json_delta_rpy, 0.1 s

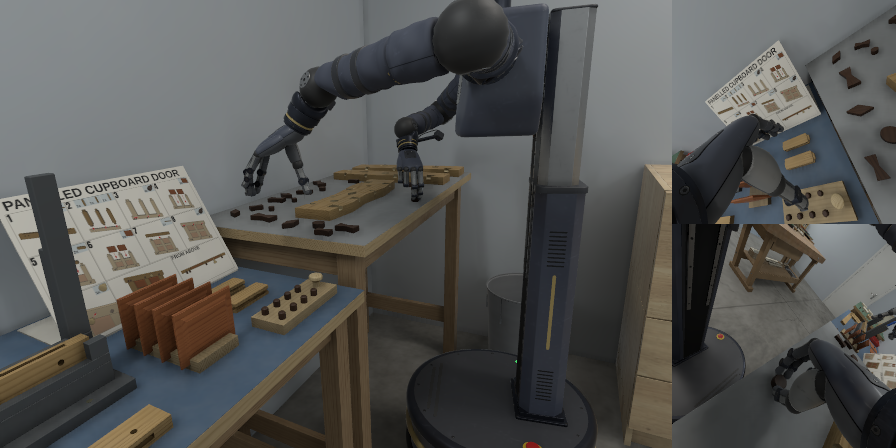R 251 -94 862, -1 5 -100, -26 96 5, 17, tips 15 32 124, 24 63 125, 6 65 125, -10 40 62, -21 39 55. L 470 384 972, 0 0 -100, -100 0 0, 96, tips 15 12 123, 21 -106 124, 4 -106 125, -13 -107 122, -28 -104 102. Base. Camera 92 1173 1133, 30 -91 -27, -95 -30 -5

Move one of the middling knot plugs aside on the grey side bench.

{"right": {"grip": 0.02, "ring": {"ring_x": 0.1, "ring_y": 0.0, "ring_z": -1.7}, "little": {"little_x": 0.1, "little_y": 0.3, "little_z": -1.0}}}
